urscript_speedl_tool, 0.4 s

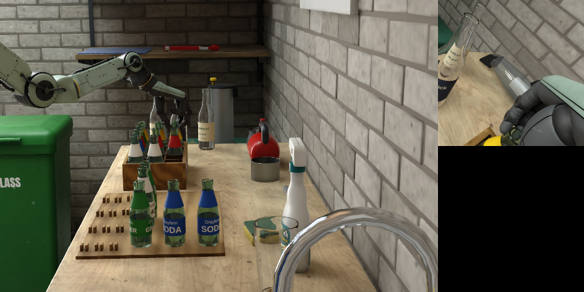R -153 419 2221, 13 99 5, 89 -14 43, 16, tips 20 39 149, 31 72 149, 8 75 150, -14 52 68. Base. Camera 1466, 0 22 98, 100 1 0

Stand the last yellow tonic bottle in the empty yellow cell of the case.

speedl(in_tool([0.000, 0.001, -0.006, 0.00, 0.00, 0.00]), a=5)
rq_move(214)
set_thumb([-0.004, -0.047, 0.014])
set_index([0.003, 0.023, 0.007])
set_middle([0.000, 0.024, 0.008])
set_ring([0.000, 0.000, 0.000])
set_base([0.000, 0.000, 0.000])
